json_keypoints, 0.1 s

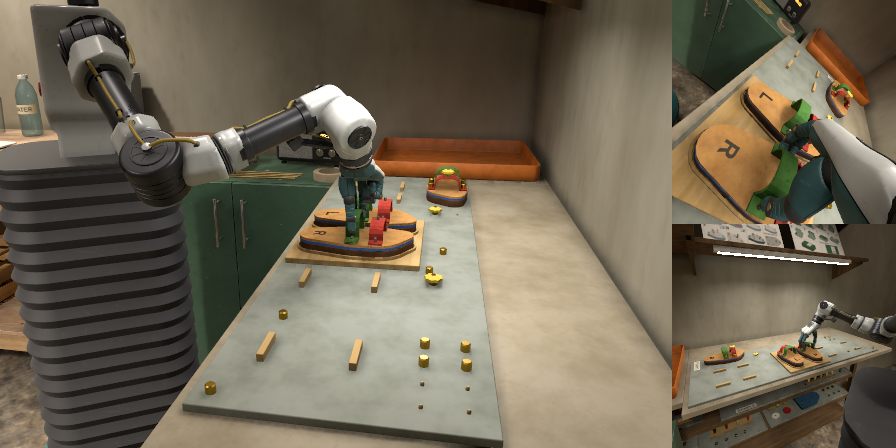R 457 -421 84, 4 -4 -100, 50 86 -1, 60, tips 16 8 124, 23 83 125, 7 83 126, -10 43 56, -22 42 51. Base. Camera 85 -1373 429, 31 89 -33, 94 -33 -1
{"arm": {"points": [452.6, -417.0, 203.3, 437.0, -455.8, 84.0, 477.2, -386.6, 83.0], "thumb": [15.7, 7.9, 124.2], "index": [23.4, 82.9, 124.8], "middle": [6.6, 83.1, 125.5], "ring": [-9.9, 43.2, 55.6], "little": [-22.1, 41.8, 50.8]}, "base": [0.0, 0.0, 0.000]}

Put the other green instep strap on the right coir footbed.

{"arm": {"points": [452.5, -416.9, 202.6, 440.6, -449.3, 83.1, 473.5, -392.9, 82.4], "thumb": [15.7, 13.0, 124.3], "index": [23.4, 80.9, 124.8], "middle": [6.6, 81.1, 124.5], "ring": [-10.0, 43.5, 55.5], "little": [-21.5, 41.0, 51.2]}, "base": [0.1, -0.3, 0.000]}
